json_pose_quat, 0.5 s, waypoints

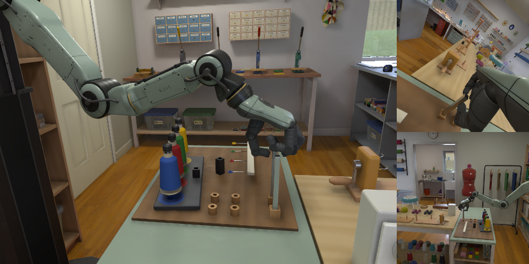R 825 -45 1001, 9 0 -100, 99 6 9, 12, tips 22 34 129, 23 79 130, 7 53 90, -14 48 80. Camera 846 -699 1282, -30 90 -31, 95 30 -4
{"arm": {"position": [0.825, -0.045, 1.001], "rotation": [0.031, 0.686, 0.727, 0.032], "gripper": 0.012, "thumb": [0.022, 0.034, 0.129], "index": [0.023, 0.079, 0.130], "middle": [0.007, 0.053, 0.090], "ring": [-0.014, 0.048, 0.080]}}

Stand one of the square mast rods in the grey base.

{"arm": {"rotation": [0.032, 0.686, 0.727, 0.032], "gripper": 0.004, "thumb": [0.022, 0.039, 0.129], "index": [0.023, 0.071, 0.131], "ring": [-0.014, 0.048, 0.079]}}
